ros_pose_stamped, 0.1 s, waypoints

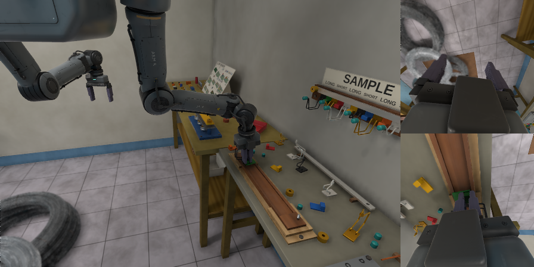R 276 -529 877, 4 -11 -99, -38 92 -12, 13. L 505 238 1031, 0 0 -100, 0 -100 0, 94. Base. Camera -493 -440 1387, 88 13 -46, 15 -99 0
right_pose: {position: {x: 0.2760, y: -0.5294, z: 0.8767}, orientation: {x: -0.194, y: 0.979, z: -0.060, w: 0.010}}
right_gripper: {position: 0.0129}
left_pose: {position: {x: 0.5050, y: 0.2384, z: 1.0310}, orientation: {x: 1.000, y: 0.000, z: 0.000, w: 0.000}}
left_gripper: {position: 0.0940}
base: {forward: 0.0000, left: 0.0000, turn_left: 0.000}

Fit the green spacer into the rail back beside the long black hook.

right_pose: {position: {x: 0.2759, y: -0.5294, z: 0.8757}, orientation: {x: -0.196, y: 0.979, z: -0.060, w: 0.010}}
right_gripper: {position: 0.0005}
left_pose: {position: {x: 0.5049, y: 0.2384, z: 1.0319}, orientation: {x: 1.000, y: 0.000, z: 0.000, w: 0.000}}
base: {forward: 0.0002, left: -0.0003, turn_left: 0.000}
